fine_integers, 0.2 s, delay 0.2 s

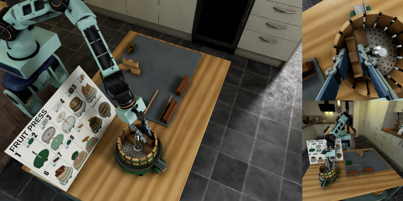R 738 -124 991, 40 -9 -91, -22 -98 0, 24. Base. Camera 948 -500 1867, -25 51 -82, 90 43 0
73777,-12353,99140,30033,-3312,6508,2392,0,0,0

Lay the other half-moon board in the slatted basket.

73782,-12345,99863,30045,-3304,6474,2181,0,8,0
